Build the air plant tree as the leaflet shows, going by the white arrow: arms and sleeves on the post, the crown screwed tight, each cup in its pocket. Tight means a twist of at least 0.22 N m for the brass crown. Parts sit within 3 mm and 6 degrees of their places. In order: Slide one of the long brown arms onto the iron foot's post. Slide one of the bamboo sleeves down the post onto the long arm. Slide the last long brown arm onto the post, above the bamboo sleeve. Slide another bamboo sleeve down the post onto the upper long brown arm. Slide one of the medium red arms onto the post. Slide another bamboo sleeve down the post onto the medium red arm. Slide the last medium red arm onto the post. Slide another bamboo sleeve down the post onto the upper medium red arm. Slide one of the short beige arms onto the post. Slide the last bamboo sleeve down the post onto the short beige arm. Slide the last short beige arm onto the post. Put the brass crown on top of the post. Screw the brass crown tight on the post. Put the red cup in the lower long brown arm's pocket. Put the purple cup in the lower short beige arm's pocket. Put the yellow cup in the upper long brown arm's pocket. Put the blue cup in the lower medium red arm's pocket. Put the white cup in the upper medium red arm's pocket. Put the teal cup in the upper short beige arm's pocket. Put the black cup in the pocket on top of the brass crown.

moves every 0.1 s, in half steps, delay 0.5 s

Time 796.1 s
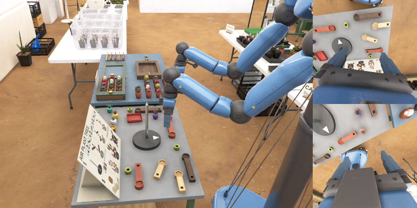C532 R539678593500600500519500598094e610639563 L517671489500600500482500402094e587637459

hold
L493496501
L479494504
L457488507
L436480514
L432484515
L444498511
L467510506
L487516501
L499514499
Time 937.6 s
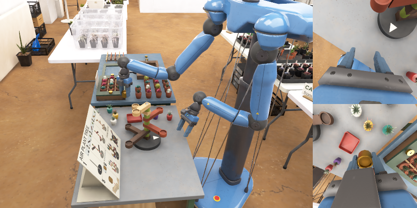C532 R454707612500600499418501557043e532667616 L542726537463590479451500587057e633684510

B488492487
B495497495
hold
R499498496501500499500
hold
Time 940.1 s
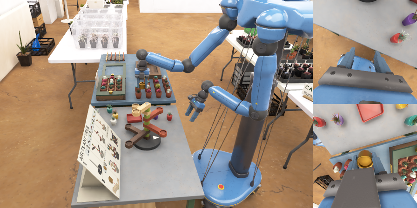C532 R479701622501600500401501488043e554663634 L556726571460590486466500594057e641684530

R502470402497442500500
R506466404499442499500
R510460408500440500500
R515454411499440501500
R520452416499440501500
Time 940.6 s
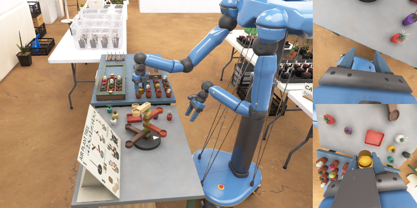C532 R478697596500600500425501434043e550656621 L556726571460590486466500594057e641684530

R522450419500438500500
R524450420500440500500
R524450423499442501500
R522452430500446500500
R517458443499454499500
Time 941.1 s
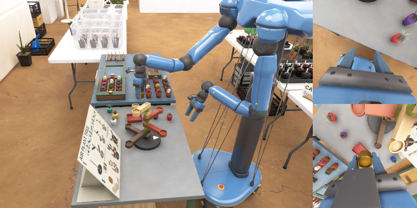C532 R480687570501600500473500404043e548646607 L556726571460590486466500594057e641684530

R514466454499464499500
R509478469500476500500
R506486483499486501500
R502492493499494501500
R501496499
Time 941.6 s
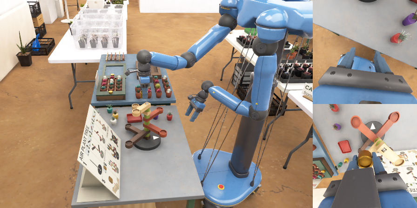C532 R487674550500600501527501404043e548635595 L556726571460590486466500594057e641684530

hold
hold
hold
hold
R501498501
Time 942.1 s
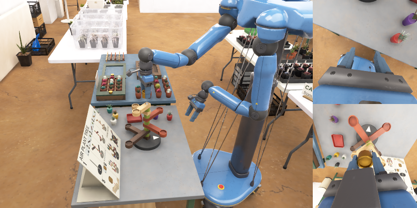C532 R488670543500600500543500410043e548632592 L556726571460590486466500594057e641684530

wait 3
R505498490
R506500480
R508510476
R509520478
R506522486
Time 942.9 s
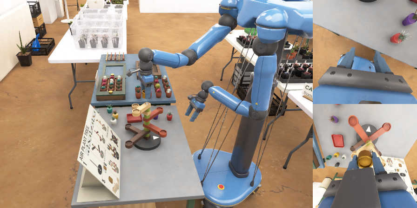C532 R488670544500600500543500410043e548632592 L556726571460590486466500594057e641684530

R502516496500502500500
R499510501500516500500
R500504503500530500500
R501502501500534500500
R501502499500536500500
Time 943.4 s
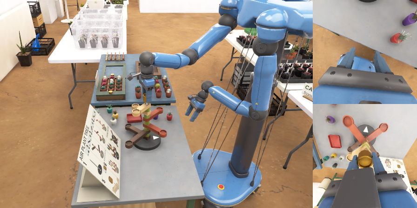C532 R490674538500600500543500410043e549631590 L556726571460590486466500594057e641684530

R501502499500536500500
R501502501500536500500
R501500501500536500500
R501500501500538500500
R501500501500552500500
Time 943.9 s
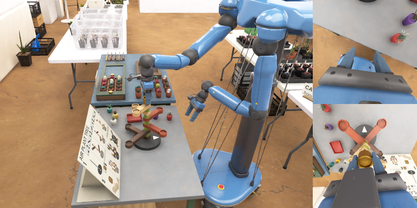C532 R490677538501600500519500402043e549631590 L556726571460590486466500594057e641684530

R501500501500568500500
R501500501500584500500
R501500501500596500500
R500500500500602500500
R500500500500604500500
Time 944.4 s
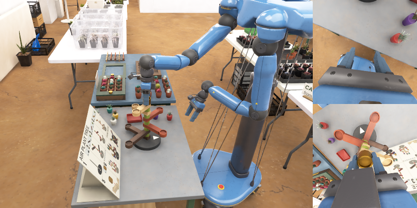C532 R490678538500600500485500401043e550631590 L556726571460590486466500594057e641684530

R500500500500604500500
R500500500500602500500
R500498500501602499500
R500498500501604499500
R500498500500604500500
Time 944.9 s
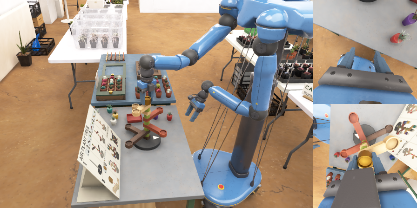C532 R490678539500600500415500447042e550632590 L556726571460590486466500594057e641684530

R500498500500604500500
R500498500500604500500
R500498500500604500500
R500498500500604500500
R499498501500604500500
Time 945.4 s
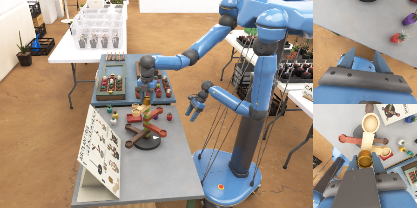C532 R490678539500600500414500551042e550632590 L556726571460590486466500594057e641684530

R499498501500602500500
R499498501500604500500
R499498501501604499500
R499498501501604499500
R499498501500604500500
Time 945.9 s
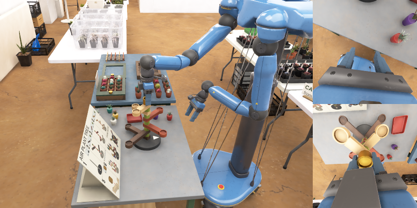C532 R490678538500600500485500599042e550632590 L556726571460590486466500594057e641684530

R499498501500604500500
R499498501501602499500
R500498503501602499500
R500498503500604500500
R500498503501602499500
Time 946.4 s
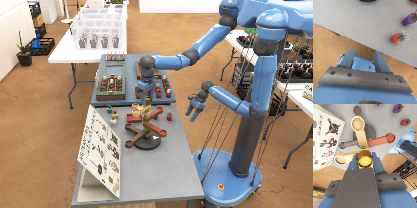C532 R490678538500600500581500559042e550632590 L556726571460590486466500594057e641684530

R500498503501586499500
R500498503500566500500
R501498501500538500500
hold
hold
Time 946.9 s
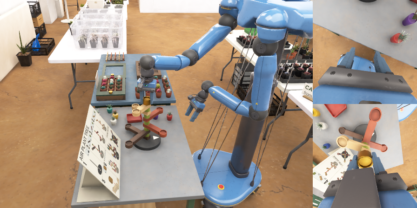C532 R490678538500600500597500475042e550632590 L556726571460590486466500594057e641684530

R501500501500500500511
hold
hold
hold
R500500500
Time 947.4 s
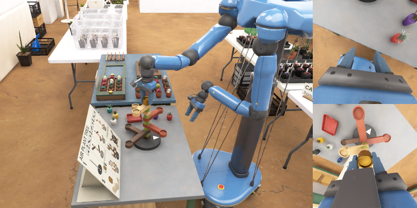C532 R490678538500600500579500438042e550632590 L556726571460590486466500594057e641684530

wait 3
R500498500500498500500
R500498500500486500500
R500500500500470500500
R500500500500446500500
R501498501500422500500
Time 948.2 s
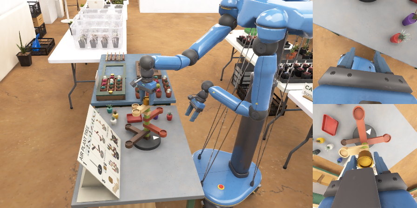C532 R490678538500600500579500438053e550632590 L556726571460590486466500594057e641684530

R501498501500406500500
R500500500500398500500
R500500500500396500500
R500500500500396500500
R500500500499396499500
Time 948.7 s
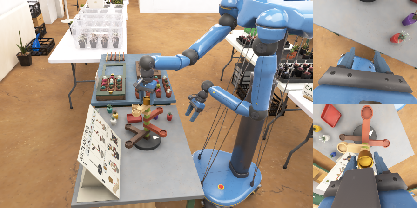C532 R490678538500600500597500474054e550631590 L556726571460590486466500594057e641684530

R500500500499396499500
R500498500500396500500
R501498501500394500500
R503498500500394500500
R500500500500396500500
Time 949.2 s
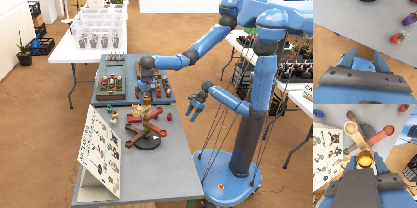C532 R490678538500600500581500559054e550632590 L556726571460590486466500594057e641684530

R500500500500396500500
R500500500500396500500
R500500500500396500500
R500498500500396500500
R500498500500396500500
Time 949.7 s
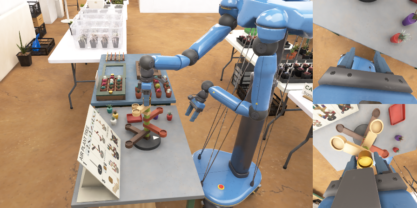C532 R490678538500600500494500600054e550631590 L556726571460590486466500594057e641684530

R500500500500396500500
R500500500500394500500
R501498501500394500500
R501498501500396500500
R501500499499396499500
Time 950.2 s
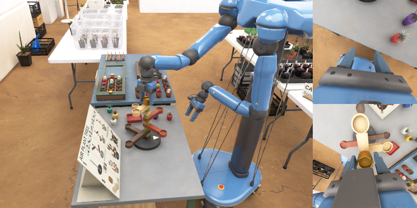C532 R490678538500600500413500549054e550631590 L556726571460590486466500594057e641684530

R501500499499396499500
R500500500499396501500
R499500501499396501500
R500500500500396500500
R500498500500396500500
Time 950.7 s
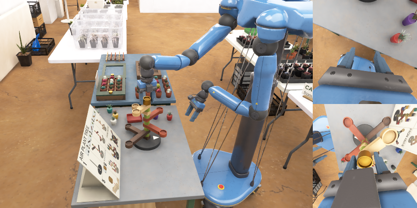C532 R490678538501600500417501445054e550631590 L556726571460590486466500594057e641684530

R500498500500398500500
R501500501500412500500
R501500501500434500500
R500500500500464500500
R500498500500488500500
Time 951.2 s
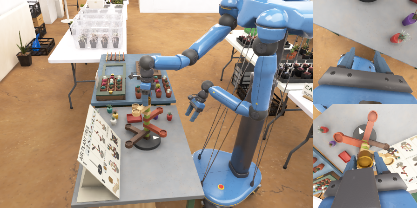C532 R490678538500600500491500400054e550631590 L556726571460590486466500594057e641684530

hold
R500500500500500500482
hold
hold
hold
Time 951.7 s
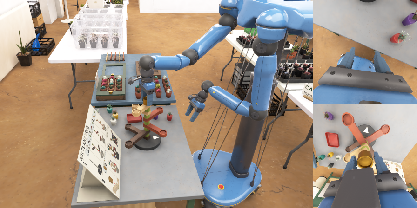C532 R490678538500600500550500414053e550631590 L556726571460590486466500594057e641684530

hold
hold
hold
R500498500499500501490
hold
